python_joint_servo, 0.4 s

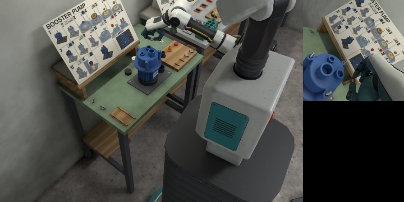R joints 10 46 104 51 -65 -15, 505 -410 997, 16 -7 -98, 91 40 12, 4, tips 17 33 106, 18 60 108, 7 43 69, -10 41 62, -21 40 56. Torso joints 430. Base. Camera -74 542 1898, 33 -54 -77, -86 -52 0
arm.servo_j([0.174, 0.800, 1.820, 0.898, -1.137, -0.263])
arm.gripper.move(0.004)
arm.move_thumb(0.017, 0.033, 0.106)
arm.move_index(0.018, 0.060, 0.108)
arm.move_middle(0.007, 0.043, 0.069)
arm.move_ring(-0.010, 0.041, 0.062)
arm.move_little(-0.021, 0.040, 0.056)
torso.move(0.430)
base.move(0.000, 0.000, 0.000)

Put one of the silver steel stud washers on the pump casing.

arm.servo_j([0.261, 0.669, 1.940, 0.997, -1.474, -0.375])
arm.gripper.move(0.002)
arm.move_thumb(0.017, 0.034, 0.105)
arm.move_index(0.018, 0.058, 0.106)
